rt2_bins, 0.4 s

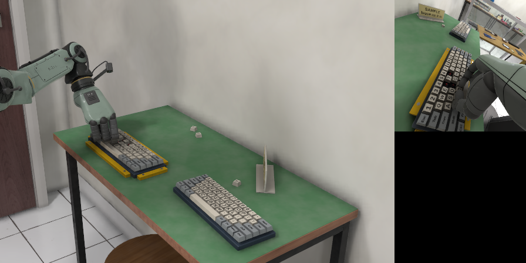R 353 300 25, 15 7 -99, 41 -91 -1, 3, tips 23 39 128, 25 69 131, 8 53 77, -13 52 68. Base. Camera 506 -1042 650, 6 91 -41, 100 -7 1

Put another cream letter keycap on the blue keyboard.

0 128 128 131 128 128 128 240 128 127 128 127 129 128 128 128 128 128 128 128 128 128 128
